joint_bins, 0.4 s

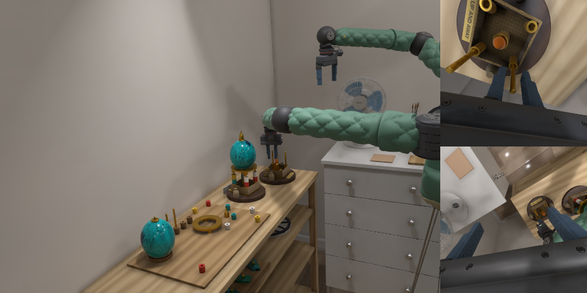R joints 119 40 -95 102 -66 99 -117, 727 -145 1328, 0 0 -100, 0 100 0, 110. L joints 92 10 -108 57 102 -76 -16, 993 -21 926, 0 0 -100, 87 49 0, 26. Torso joints 696. Base. Camera -373 1497 1644, 73 -62 -30, -67 -74 -9

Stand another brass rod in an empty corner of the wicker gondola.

128 128 128 128 128 128 128 255 134 131 133 133 128 120 130 60 128 128 128 128
